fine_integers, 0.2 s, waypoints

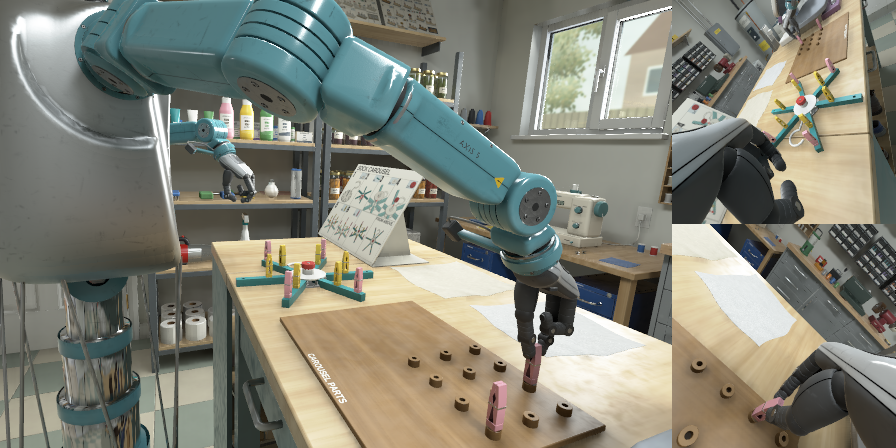R 426 -647 71, -4 1 -100, 97 -25 -4, 0, tips 15 36 125, 16 58 126, 6 44 73. L 377 164 153, 0 0 -100, -50 87 0, 6, tips 17 -31 107, 18 -62 108, 6 -44 74. Base. Camera -95 -855 316, 62 76 -19, 78 -62 5
42641,-64679,7132,-24645,-19037,380,26,1530,3570,12471,1602,5796,12551,618,4395,7346,37700,16365,15330,8111,-30308,-32,641,1709,-3149,10671,1804,-6229,10774,639,-4350,7366,0,0,0

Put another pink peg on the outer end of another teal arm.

42641,-64678,7834,-24728,-18930,378,0,1721,5333,11803,1875,4116,11882,618,4389,7058,37710,16362,15321,8111,-30308,-33,694,1711,-3142,10673,1802,-6221,10766,637,-4359,7386,-14,-16,-2
